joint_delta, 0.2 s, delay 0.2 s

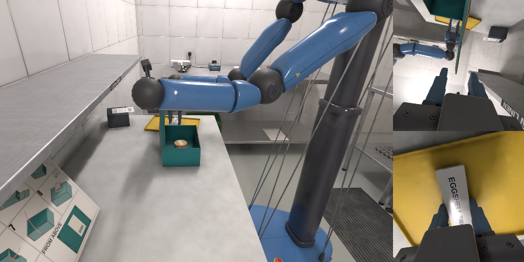R joints 14 26 64 0 -91 -86, 576 -336 873, -1 0 -100, 96 -30 -1, 41. L joints 9 48 48 70 -106 91, 668 105 1147, -9 -93 -36, 100 -10 0, 40. Torso joints 777. Base. Camera 666 855 1387, -16 -89 -43, -99 16 3

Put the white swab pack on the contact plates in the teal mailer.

R451462692500349469497 L500501499500500499500 B500500500
